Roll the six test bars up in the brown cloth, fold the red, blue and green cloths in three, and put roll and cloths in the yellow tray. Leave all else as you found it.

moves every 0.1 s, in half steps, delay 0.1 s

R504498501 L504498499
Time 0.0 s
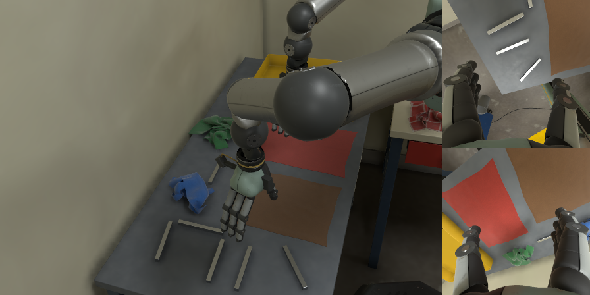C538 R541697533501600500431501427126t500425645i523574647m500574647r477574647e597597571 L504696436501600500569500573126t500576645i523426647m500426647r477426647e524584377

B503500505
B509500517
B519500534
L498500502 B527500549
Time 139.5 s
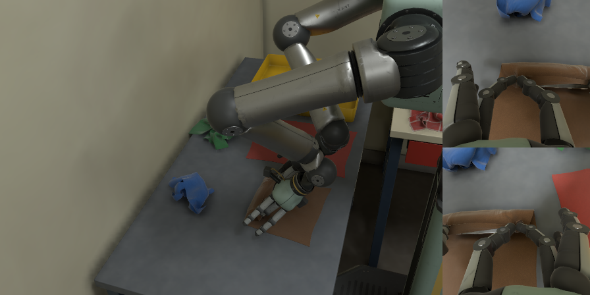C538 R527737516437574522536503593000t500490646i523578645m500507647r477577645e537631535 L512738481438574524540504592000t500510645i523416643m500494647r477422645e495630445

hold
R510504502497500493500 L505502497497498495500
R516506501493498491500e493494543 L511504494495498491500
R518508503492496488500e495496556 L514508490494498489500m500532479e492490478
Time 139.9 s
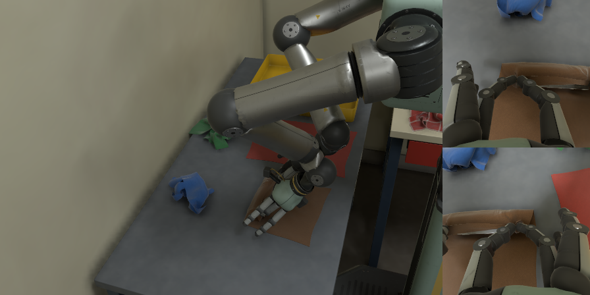C538 R528738515439576521536503593000t500490646i523577645m500507647r477577645e536631538 L512738480439576523539504592000t500510645i523416643m500494647r477422645e495630443

R518508503492496488500e496494558 L514508492494500489500e491488460
R518512503492496488500e497494556 L512512490494500487500e494488464
R514512502491498490500e498492550 L506514491496500489500e494490485
R507508505495498493500e498494534 L503512494497500493500e497494495
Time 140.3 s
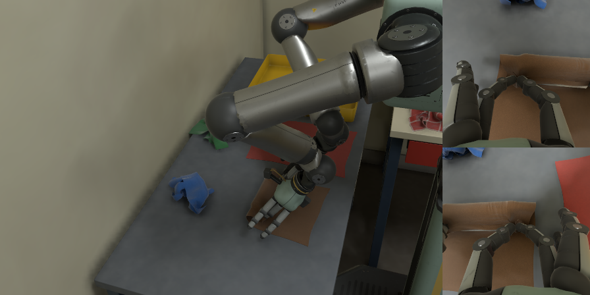C538 R531740515444581514534507594000t500489646i523577645m500506647r477577645e536630548 L515740479446582521540503592000t500510645i523416643m500494647r477422645e494628437

R505502505 L501506496
L500500498498500500500
hold
hold
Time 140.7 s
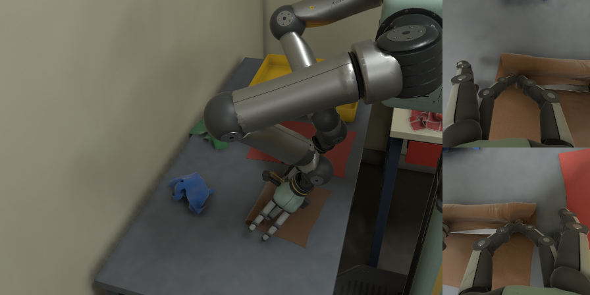C538 R531741515445583512533508594000t500489646i523577646m500506647r477578645e536630550 L516741479448583520540503592000t500510645i523416643m500494647r477422645e494628437

R510500502e502508512 L505500495
R514500500e506516515 L512500492
R518500499e509522516 L516500491
R521500497e509524516 L518502491
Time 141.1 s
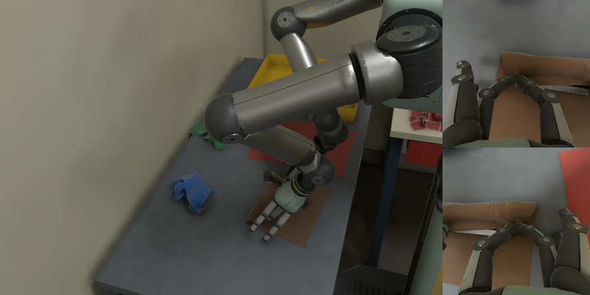C538 R533741514445583512533508594000t500489646i523577646m500506647r477578645e537633551 L517741478448583520540503592000t500510645i523416643m500494647r477422645e494629437

R519502497e509524516 L517504493
R518506499501502496500e509520518 L515506494
R516510499499502494500e511518520 L513510494
R512514500499502494500e509514520 L509512495
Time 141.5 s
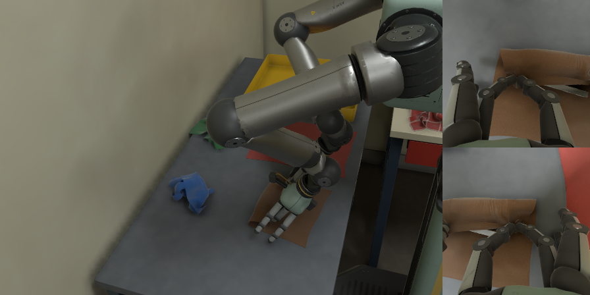C538 R536741513447584513533506594000t500489646i523577645m500506647r477580644e540637553 L521742477448583520540503592000t500510645i523416643m500494647r477422645e495632437

R510512502e506510515 L505508497e503504492
Le500502488
hold
R510508504494504501500 L500502498
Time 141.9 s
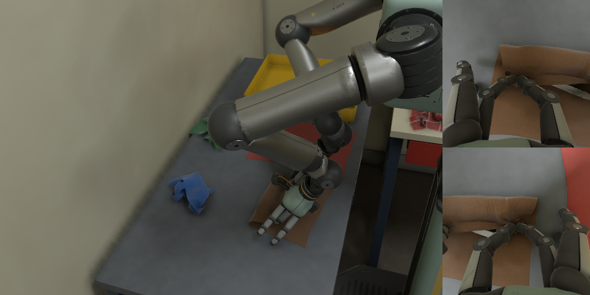C538 R536742513449585515533504594000t500489646i523577646m500506647r477581643e540639554 L521743476448583520540503592000t500510645i523416643m500494647r477422645e496633436

hold
R509506506i500501499m500469480r500497502
R509498508494504499500t500516492i500507496m500478487r500502499
R509492510496504497500t500502497i500514492m500497496r500510495
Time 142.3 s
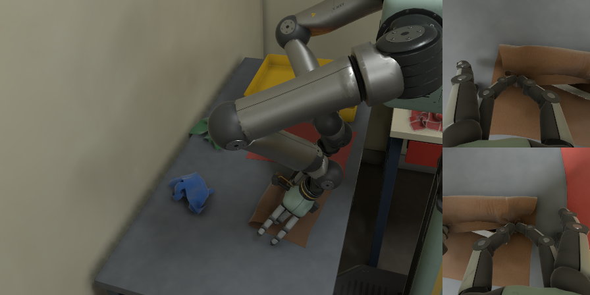C538 R536742513449585515533504594000t500489646i523578645m500506647r477581643e540639554 L521743476448583520540503592000t500510645i523416643m500494647r477422645e496633437

R508488515495504495500t500492499i500519489m500511499r500519488
R509488518495502493500t500491499i500517489m500515500r500518488
Ri500513490 Lt500481490m500529482r500501500
Rt500495500m500507501r500506495 Lt500485493m500524487
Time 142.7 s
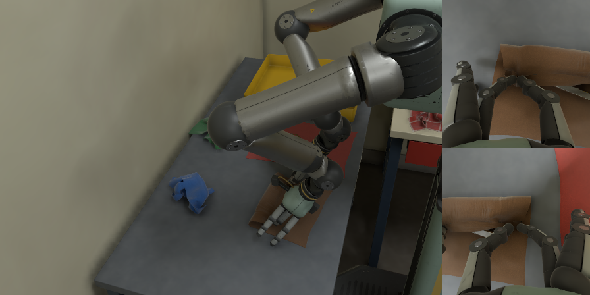C538 R538740515453587514535504594014t500483645i523597634m500515646r477599633e540636559 L521743476447583520540504592000t500510645i523416643m500494647r477422645e496633436

Lm500524486
Lt500487494m500521489
R504496501498500498500t500498500m500502500 Lt500490496m500517492
R506484501495500493500t500494500m500506500 Lt500488495m500520490
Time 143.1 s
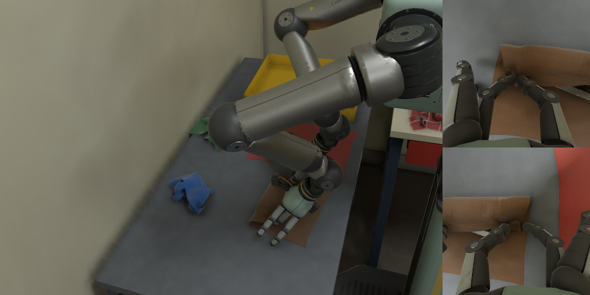C538 R538740515453587513535505593022t500480645i523602629m500519646r477602630e539635559 L521743476447583520540504592000t500510645i523416643m500494647r477422645e496633436

R508472503492500488500t500491500m500509500 Lt500486493m500523487
R508462503487504482500t500489500m500511500 Lt500483492m500526485
R506458501483508479500t500488500m500511500 Lt500482491m500527484
R500470498485518483500t500487500m500512500 Lt500481490m500529482
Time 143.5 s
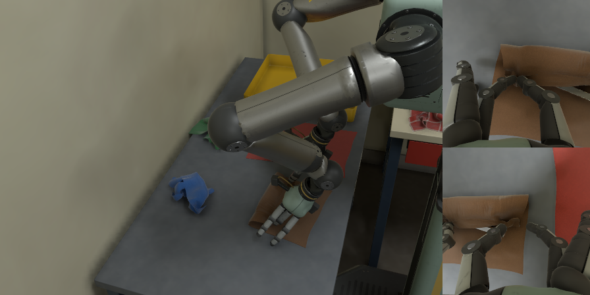C538 R539733516465593506539508592043t500469645i523603629m500530646r477602629e539626570 L521744476448583519540504592000t500510645i523416643m500494647r477422645e496633436

R494486499486526489500t500487500m500512500
R492494499487530492500t500487500m500512500 Lt500483491m500527484
R492496499487532492500t500487500m500512500 Lt500486493m500522488
R492496497489532492500t500487500m500512500 Lt500488495m500519491r500501501
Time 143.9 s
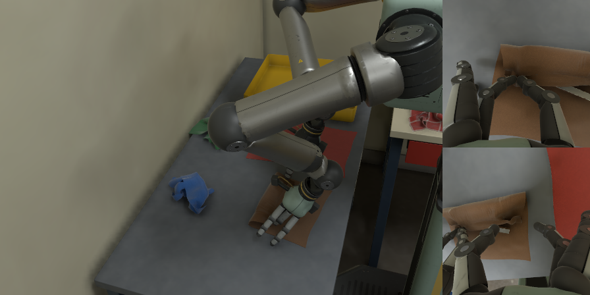C538 R538731515472596504556513582067t500457645i523603629m500542647r477602629e541625576 L521744476448583519540504592000t500510645i523416643m500494647r477422645e496633436

R490496498489532492500t500487500m500512500 Lt500490496m500517492
R490496498487532492500
R492496499487532492500
R492496499489532492500 Lt500489495
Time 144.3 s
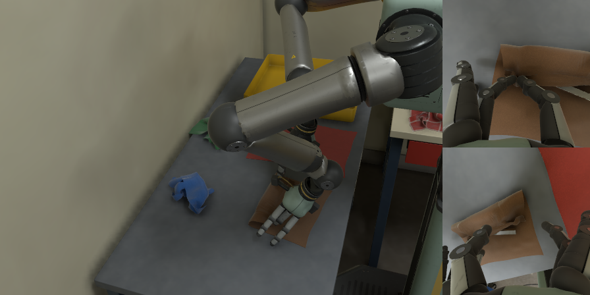C538 R535730515480598501577515562094t500444645i523603629m500555647r477602629e543626580 L521743476448583519540504592000t500510645i523416643m500494647r477422645e496633436

R492496499489532492500 Lt500488494m500519490
R492496499487532492500 Lm500520489
R492496499487532494500 Lt500486493m500522488
R490496498489532494500 Lt500484492m500525486
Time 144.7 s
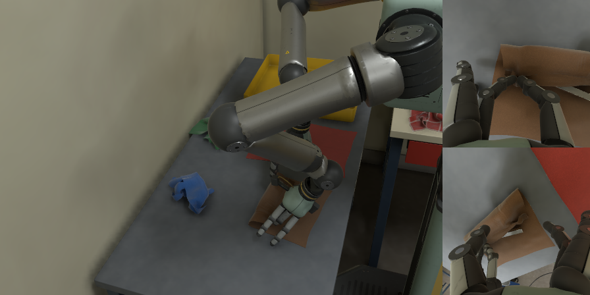C538 R533730514485599497590515541095t500443645i523603629m500555647r477602629e546628584 L521743476448583519540504592000t500510645i523416643m500494647r477422645e496633435

R492496499489532492500 L502498500500500500500t500483492m500526485
R493500495491532492500 Lt500482491m500528483
R495504491495532493500 L502500500t500483492m500526485
R494504487497532493500 Lt500490496m500517492
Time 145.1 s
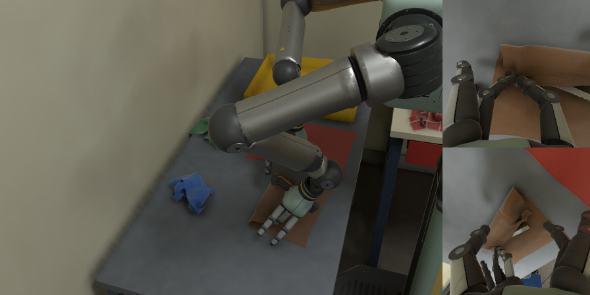C538 R532730514489599494597512519095t500443645i523603629m500555647r477602629e547630585 L521743476448583519540504592000t500510645i523416643m500494647r477422645e496633435

R494504487497534493500
R494504487497534493500
R496506487497534493500e494506485 Lt500489495
R496506487497534493500e494506485 Lm500518491
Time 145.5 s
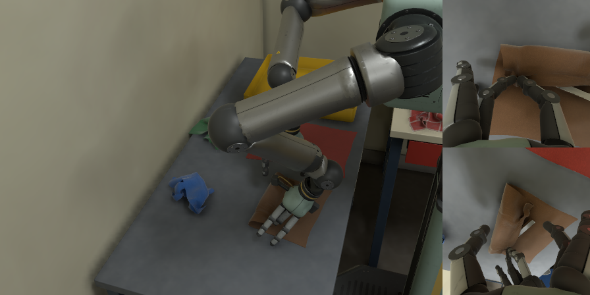C538 R530731510493600494599506491095t500443645i523603629m500555647r477602629e546632582 L521743476448583519540504592000t500510645i523416643m500494647r477422645e496633435

R494504489499534494500e498512486 Lt500488495
R494504487499534494500e500516486
R496506487497532493500e500514488 Lt500487494m500520489
R498504489497528495500
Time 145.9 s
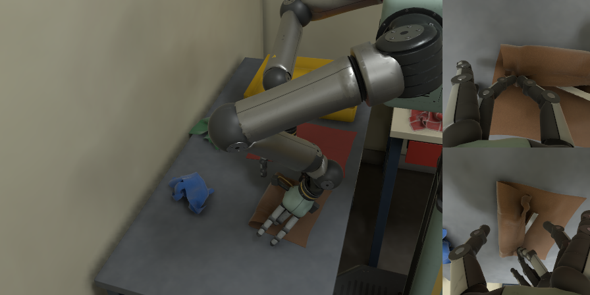C538 R529733508496600494595502469095t500443645i523603629m500555647r477602629e546635579 L521744476448583519540504592000t500510645i523416643m500494647r477422645e496633435

R499502494498520498500 Lt500485493m500523487
Lt500483492m500526485
R500500500500502500500 Lt500483491m500527484
Lt500481490m500529482
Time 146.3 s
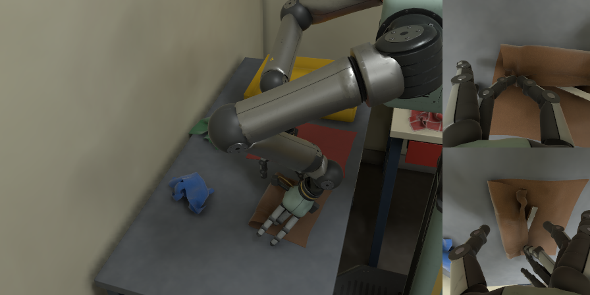C538 R528733507497600493591500458095t500443645i523603629m500555647r477602629e546636578 L521744476448583519540504592000t500510645i523416643m500494647r477422645e496634435

Lm500530482
R502500500 Lt500480490m500531481
R502508500 Lt500480489m500531480
R500520500500500498500 Lt500479489m500532480
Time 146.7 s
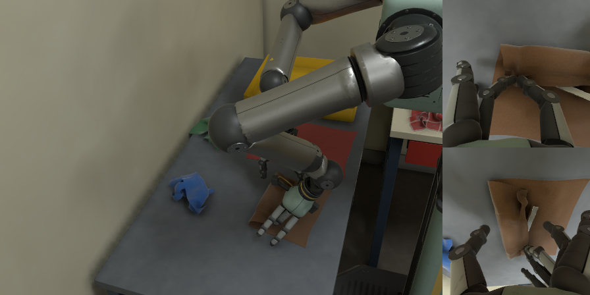C538 R528735507498600493591499458095t500443645i523603629m500555647r477602629e546637578 L521744476448583519540504592000t500510645i523416643m500494647r477422645e496633435

R498532498 Lm500532479
R498540498502500498500
R500536500502500498500
R498526500
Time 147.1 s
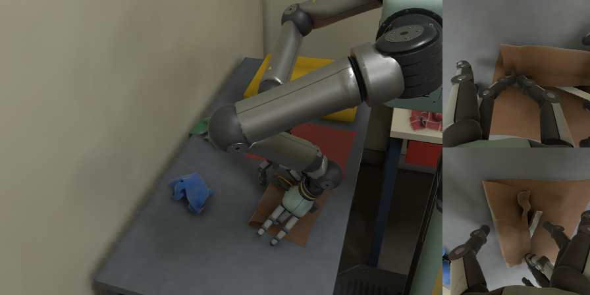C538 R527742507499600495591498458095t500443645i523603629m500555647r477602629e547640575 L521744476448583519540504592000t500510645i523416643m500494647r477422645e496634435

hold
R502502500
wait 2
R502498502t500505500m500497500
R500498502t500509500m500493500
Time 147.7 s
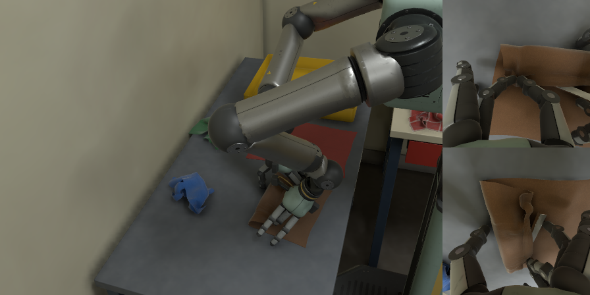C538 R527743507499600494591498458095t500443645i523603629m500555647r477602629e547641575 L521744476448583519540504592000t500510645i523416643m500494647r477422645e496634435

R498498502t500511500m500490500
R496500501t500510500m500488500
R495500503m500488500
R497498504t500505500m500495500
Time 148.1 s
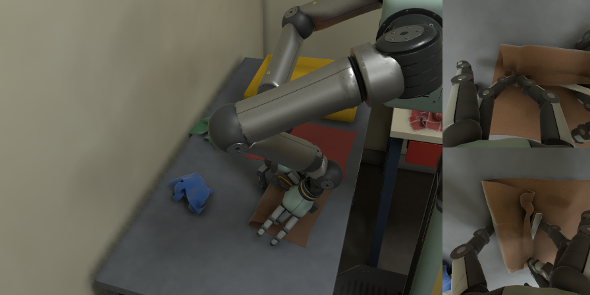C538 R526744507499600494591498458072t500454645i523603629m500543647r477602629e547641575 L521744476448583519540504592000t500510645i523416643m500494647r477422645e496634435

R497498504t500505500m500495500
R497498504t500497500m500499500
R495498503t500499500i500498502m500492500r500499500
Rt500505499i500495504m500485498r500497503
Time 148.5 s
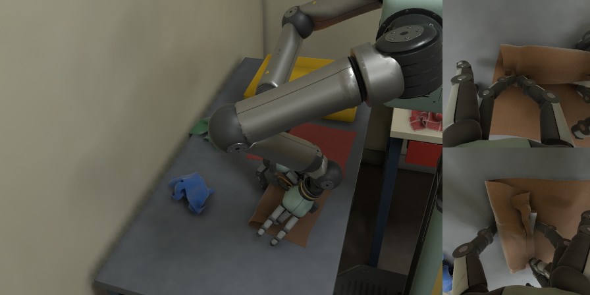C538 R525743508499600495591498458067t500455645i523603629m500540647r477602629e547641575 L521744476448583519540504592000t500510645i523416643m500494647r477422645e496634435

R498500502t500510499i500494505m500480497r500494505
R498500502t500512499i500494505m500482497r500494505
Rt500502500i500504497m500511501r500503497
Rm500517502
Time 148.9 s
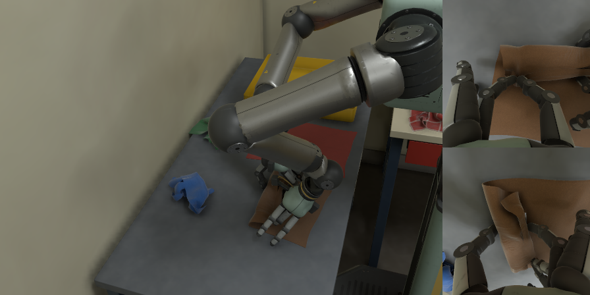C538 R524744508499600494591498458046t500461645i523597634m500525645r477597634e547641575 L521744476448583519540504592000t500510645i523416643m500494647r477422645e496634435

Rt500499500m500518501
Rm500506500
Rm500499500
R502498500t500496500m500499500 L502498500m500532480r500500499
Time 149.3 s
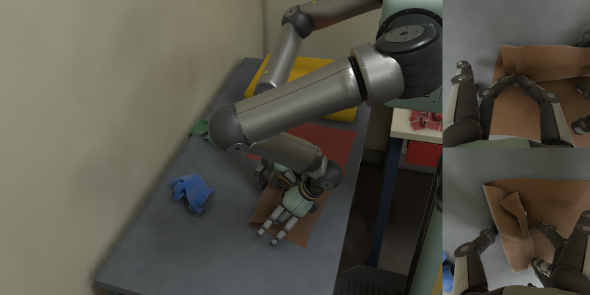C538 R524744508499600494591498458062t500461645i523602629m500540647r477603629e547641575 L521744476448583519540504592000t500510645i523416643m500494647r477422645e496634435

Rt500493500m500504500 L501496496499500496500t500487493i500492495m500522487r500496498
R500496500t500493500 L499492492499500492500t500501498i500485490m500502496r500492496
L502486488498500489500t500512500i500487491m500487499r500481489
L504484489496500489500t500513500i500487489m500484499r500482489e494482463
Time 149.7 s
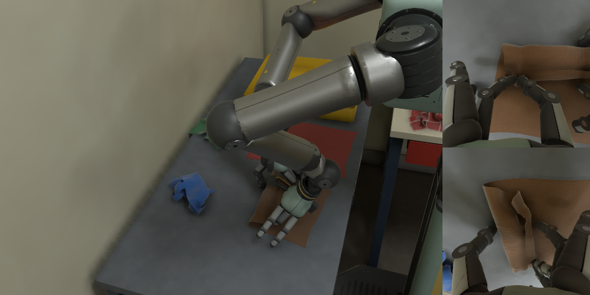C538 R524743508499600494591498458071t500455645i523603629m500544647r477603629e547640575 L521742474452586518540503592002t500512644i523406636m500492645r477414641e495630433

L504490490t500513501m500484501r500487491e495490467
Rm500501500 Lt500507500m500493501r500491492
L502498500500500500500t500502500
Lr500497498
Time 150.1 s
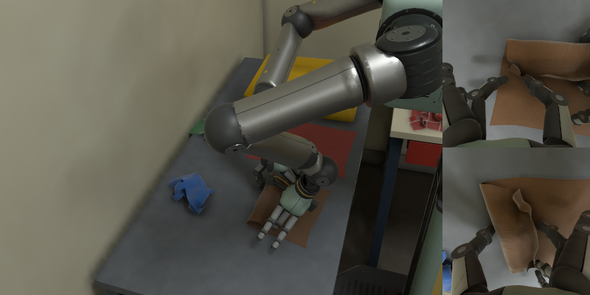C538 R524743508499600495591498458073t500454645i523603629m500545647r477603629e547640575 L521741473455587517540503592027t500523645i523398629m500478647r477403634e494629429

hold
Lr500496496
Lr500496497
R504490501 L504496501498500498500
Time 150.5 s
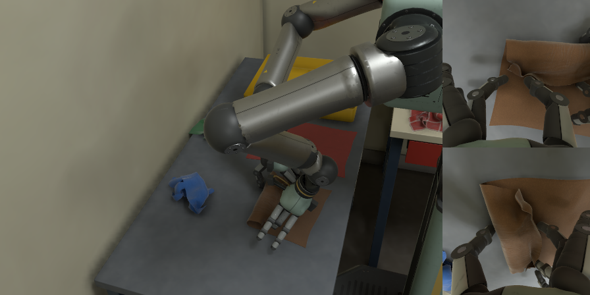C538 R524743508499600495591498458073t500454645i523603629m500545647r477603629e547640575 L521741473455587517540503592027t500523645i523398629m500479647r477399631e494629429

R504474501 L506492499499500496500e503500472
R506456503500498500500 L509488495497500493500e503504456
R508438503500494500500 L511482494496500489500e512510441
R510446504500494500500 L509482495497500491500e511508447
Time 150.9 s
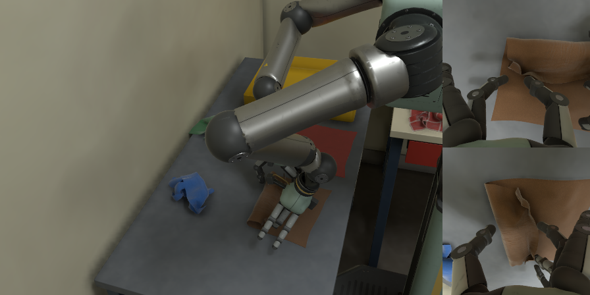C538 R525735508499600494591498460073t500454645i523603629m500545647r477603629e546636577 L523739472459590515540503592027t500523645i523398629m500479647r477398629e496631419

R506472503 L505490497
R504494501 L502496500
hold
hold
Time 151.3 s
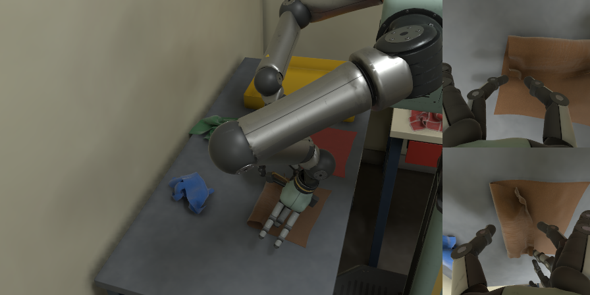C538 R525731509499600494592498461073t500454645i523603629m500545647r477603629e545634578 L523738472461591515540502592027t500523645i523398629m500479647r477398629e497631416

hold
hold
R516494503500484500500t500502500m500498500 L509490497497500493500t500501500m500499500
R527492507500470500500t500505500m500495500 L511480494496500489500
R531490509500466502500t500509500m500491500 L512478492496500487500
